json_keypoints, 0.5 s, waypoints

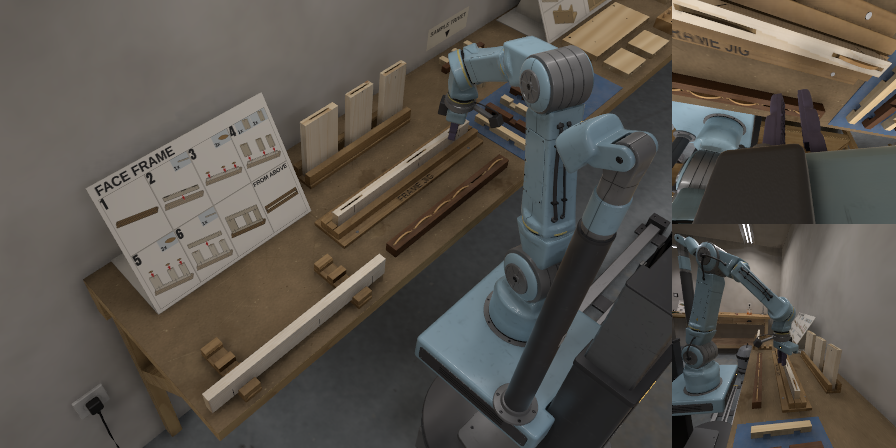R 424 -153 115, 4 1 -100, 47 -88 1, 14. Base. Camera -240 849 1158, 47 -44 -76, -69 -73 0
{"arm": {"points": [419.3, -154.4, 235.1, 416.4, -137.9, 115.0, 432.5, -168.3, 115.4]}, "base": [0.0, 0.0, 0.000]}

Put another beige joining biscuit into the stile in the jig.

{"arm": {"points": [361.7, -73.8, 218.7, 348.6, -64.7, 98.5, 378.8, -81.0, 98.9]}, "base": [0.0, 0.1, 0.000]}
